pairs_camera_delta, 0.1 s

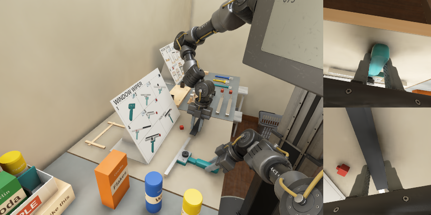R 173 102 939, -12 90 42, 89 29 -36, 28. L 193 234 745, -51 56 65, -48 44 -76, 25. Base. Camera 594, 2 -86 -51

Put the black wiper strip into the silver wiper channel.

R: position x=-3 y=+10 z=+12 rotation rx=+0.9 ry=+1.1 rz=+2.1 grip=-28 | L: position x=+0 y=+0 z=+0 rotation rx=+0.1 ry=-0.1 rz=+0.2 grip=-24 | base forward=+0 left=+0 turn_left=+0.0
